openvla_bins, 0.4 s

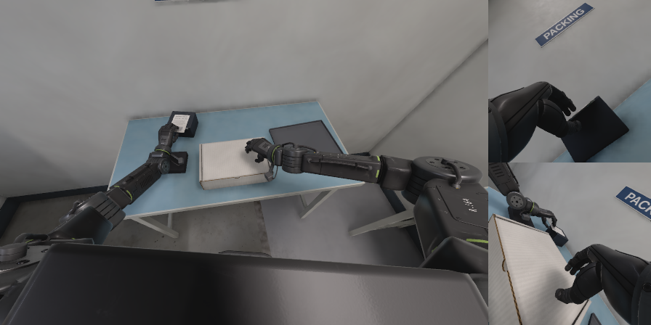R 32 -29 660, -23 27 94, -65 -76 6, 34, tips 13 14 105, 18 60 105, 4 61 105, -11 62 102, -23 75 91. L -315 -146 801, 7 -42 90, -4 90 43, 17, tips 13 -23 105, 18 -53 105, 4 -53 105, -10 -53 102, -23 -59 92. Base. Head 4 58. Camera 679, 0 -53 -85

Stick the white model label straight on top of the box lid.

128 103 144 137 125 72 65 128 132 128 128 123 128 128 123 128 128 122 128 128 128 128 128 128 128 128 128 128 8 128 124 128 128 134 128 128 134 128 128 134 128 128 135 128 128 128 128 128 128
